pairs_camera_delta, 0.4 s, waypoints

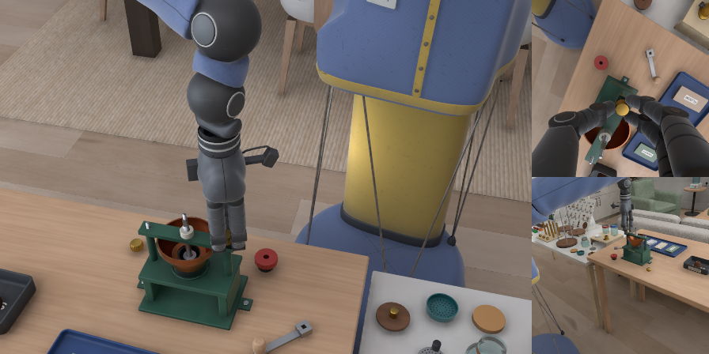R -64 87 1016, 1 74 67, 17 66 -73, 14, tips 0 -19 176, 15 17 177, -15 18 177. Camera 925, 0 -74 -67

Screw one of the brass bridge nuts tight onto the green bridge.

position x=+2 y=-1 z=+0 rotation rx=+0.3 ry=+18.5 rz=+16.5 grip=-14 thumb thumb_x=+0 thumb_y=+8 thumb_z=-3 index index_x=+0 index_y=-6 index_z=-2 middle middle_x=+0 middle_y=-7 middle_z=-2
